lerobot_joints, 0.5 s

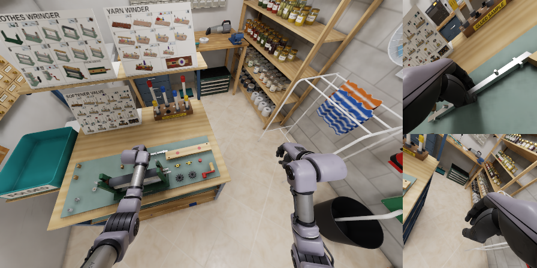R joints 13 21 126 13 -98 17, 490 -356 291, 5 -2 -100, 99 -14 5, 16, tips 15 31 124, 22 63 125, 5 62 125, -11 40 66, -27 38 59. L joints 29 8 53 -1 -46 14, 631 377 28, 0 0 -100, -97 -25 0, 11, tips 15 -33 125, 21 -59 126, 5 -59 126, -11 -40 67, -27 -38 60. Torso joints 649. Base. Head 0 55. Camera 232 0 852, 57 0 -82, 0 -100 0
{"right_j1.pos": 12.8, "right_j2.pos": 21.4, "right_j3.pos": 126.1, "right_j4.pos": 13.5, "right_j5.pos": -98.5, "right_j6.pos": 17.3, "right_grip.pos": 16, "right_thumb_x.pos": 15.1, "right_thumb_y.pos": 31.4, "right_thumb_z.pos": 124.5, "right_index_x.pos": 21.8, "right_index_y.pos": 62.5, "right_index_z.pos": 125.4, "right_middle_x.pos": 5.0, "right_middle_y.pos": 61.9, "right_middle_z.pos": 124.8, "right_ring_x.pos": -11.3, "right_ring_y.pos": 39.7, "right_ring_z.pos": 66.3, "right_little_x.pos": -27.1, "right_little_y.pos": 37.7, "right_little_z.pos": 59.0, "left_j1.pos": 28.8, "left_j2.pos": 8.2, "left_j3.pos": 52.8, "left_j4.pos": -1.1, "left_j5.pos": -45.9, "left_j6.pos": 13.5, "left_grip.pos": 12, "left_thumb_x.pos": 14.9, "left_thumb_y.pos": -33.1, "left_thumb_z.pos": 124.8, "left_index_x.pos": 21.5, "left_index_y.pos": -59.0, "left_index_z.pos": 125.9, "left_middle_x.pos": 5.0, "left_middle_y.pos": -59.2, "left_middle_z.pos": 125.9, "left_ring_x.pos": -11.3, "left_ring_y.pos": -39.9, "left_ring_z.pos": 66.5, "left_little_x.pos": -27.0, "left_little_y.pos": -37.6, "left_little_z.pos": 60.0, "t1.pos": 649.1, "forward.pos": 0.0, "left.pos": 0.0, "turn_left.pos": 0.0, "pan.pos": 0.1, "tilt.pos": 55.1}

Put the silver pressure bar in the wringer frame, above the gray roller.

{"right_j1.pos": 12.9, "right_j2.pos": 21.4, "right_j3.pos": 126.0, "right_j4.pos": 13.4, "right_j5.pos": -98.5, "right_j6.pos": 17.3, "right_grip.pos": 16, "right_thumb_x.pos": 15.0, "right_thumb_y.pos": 31.4, "right_thumb_z.pos": 124.8, "right_index_x.pos": 21.4, "right_index_y.pos": 62.5, "right_index_z.pos": 125.4, "right_middle_x.pos": 5.0, "right_middle_y.pos": 62.4, "right_middle_z.pos": 125.6, "right_ring_x.pos": -11.4, "right_ring_y.pos": 39.6, "right_ring_z.pos": 66.2, "right_little_x.pos": -27.5, "right_little_y.pos": 38.2, "right_little_z.pos": 58.9, "left_j1.pos": 28.4, "left_j2.pos": 8.4, "left_j3.pos": 55.0, "left_j4.pos": -0.9, "left_j5.pos": -47.6, "left_j6.pos": 13.4, "left_grip.pos": 0, "left_thumb_x.pos": 19.7, "left_thumb_y.pos": -67.5, "left_thumb_z.pos": 107.8, "left_index_x.pos": 19.4, "left_index_y.pos": -39.4, "left_index_z.pos": 117.5, "left_middle_x.pos": 5.0, "left_middle_y.pos": -41.7, "left_middle_z.pos": 116.2, "left_ring_x.pos": -11.3, "left_ring_y.pos": -40.0, "left_ring_z.pos": 61.7, "left_little_x.pos": -27.0, "left_little_y.pos": -37.6, "left_little_z.pos": 56.5, "t1.pos": 649.2, "forward.pos": -0.2, "left.pos": 0.0, "turn_left.pos": 0.0, "pan.pos": 0.1, "tilt.pos": 55.1}
